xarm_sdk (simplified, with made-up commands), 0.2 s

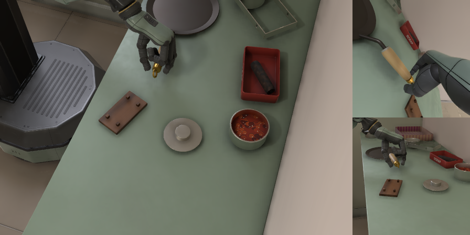R 660 -190 52, 12 -42 -90, 99 11 8, 20, tips 20 29 149, 20 83 150, 8 52 89, -13 48 80. Camera 1009 -949 1122, -19 49 -85, 93 36 0
arm.set_servo_cartesian([660.0, -190.2, 51.6, 174.7, 25.4, 93.9])
arm.set_gripper_position(147)
arm.move_thumb(19.7, 28.8, 148.6)
arm.move_index(20.0, 83.4, 150.4)
arm.move_middle(8.4, 52.1, 88.9)
arm.move_ring(-13.3, 48.2, 79.5)

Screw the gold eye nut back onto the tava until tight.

arm.set_servo_cartesian([659.1, -190.2, 50.3, 159.8, 23.9, 87.6])
arm.set_gripper_position(145)
arm.move_thumb(19.8, 29.0, 148.6)
arm.move_index(19.6, 83.2, 150.3)
arm.move_middle(8.3, 51.6, 88.3)
arm.move_ring(-13.3, 48.7, 79.2)
